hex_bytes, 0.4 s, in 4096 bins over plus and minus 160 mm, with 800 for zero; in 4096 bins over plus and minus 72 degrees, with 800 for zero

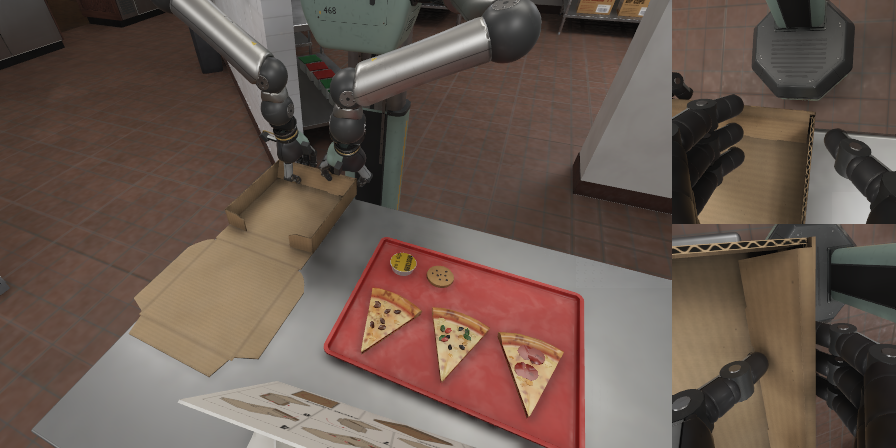R -115 612 895, 14 96 26, 43 -29 86, 26, tips 0 -21 143, 23 23 146, 0 22 146, -23 22 146. L 12 574 822, -1 88 48, 88 23 -41, 62, tips 0 41 145, 23 -38 146, 0 -39 146, -23 -39 146. Base. Camera 1526, -2 67 74, 100 3 0

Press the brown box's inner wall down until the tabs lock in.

6D072C7A685E7E9851ECC80083C7FA8007F38008007DD7FF8007E88007198F57137576F183A812800800800800800800800800800800800800800800800
